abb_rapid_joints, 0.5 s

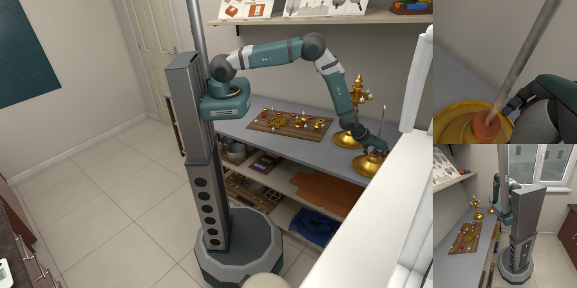R joints 2 76 84 -20 28, 693 7 89, 13 28 -95, 91 -41 0, 32, tips 15 14 124, 15 79 125, 7 44 73. Torso joints 810. Base. Camera 244 -1036 865, -21 82 -53, 98 15 -15
MoveAbsJ [2.0,75.6,83.9,-20.1,28.5], vmax, fine, tool0;
g_MoveTo 32.5;
Set_thumb [15.3,14.1,124.4];
Set_index [15.4,79.3,125.3];
Set_middle [6.6,43.9,72.8];
Set_torso [809.8];
Set_base [0.0,0.0,0.0];

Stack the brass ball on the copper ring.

MoveAbsJ [2.2,68.9,97.0,-26.7,28.4], vmax, fine, tool0;
g_MoveTo 35.3;
Set_thumb [15.3,12.1,124.4];
Set_index [15.4,81.2,125.2];
Set_middle [6.6,43.9,74.2];
Set_base [0.1,0.0,0.0];
